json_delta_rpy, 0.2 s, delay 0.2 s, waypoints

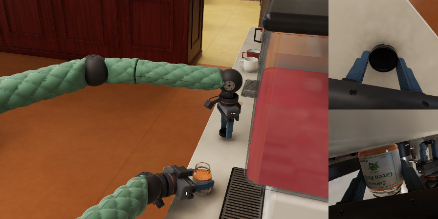R 802 521 42, 62 74 -24, -77 64 0, 58. L 821 829 34, 2 0 -100, -49 87 -1, 49. Camera 961 -311 738, -29 83 -48, 95 32 0

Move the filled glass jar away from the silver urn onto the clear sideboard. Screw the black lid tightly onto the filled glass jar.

{"right": {"position": {"x": 0.4, "y": 0.3, "z": -0.3}, "rotation": {"roll": 0.0, "pitch": 0.2, "yaw": -0.1}, "grip": 0.43}, "left": {"position": {"x": 0.6, "y": -22.4, "z": 32.8}, "rotation": {"roll": -0.5, "pitch": -0.1, "yaw": 9.0}, "grip": 0.36}}
